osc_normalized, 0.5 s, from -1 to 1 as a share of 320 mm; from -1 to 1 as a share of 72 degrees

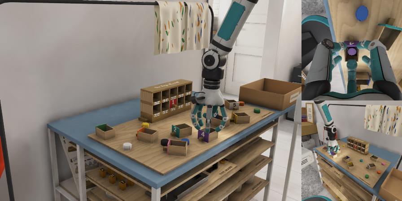R 470 36 62, 0 5 -100, 37 -93 -5, 47, tips 0 -34 146, 33 -11 147, 23 32 146, 13 -17 93, -36 -12 146. Base. Camera 83 1043 487, 51 -80 -30, -84 -54 1

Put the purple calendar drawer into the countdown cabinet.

[0.017, 0.080, -0.017, -0.149, 0.035, 0.006, 0.39, 0.000, 0.000, 0.000, 0.000, 0.000, 0.000, 0.000, 0.000, 0.000, 0.000, 0.000, 0.000, 0.000, 0.000, 0.000, 0.000, 0.000, 0.000]
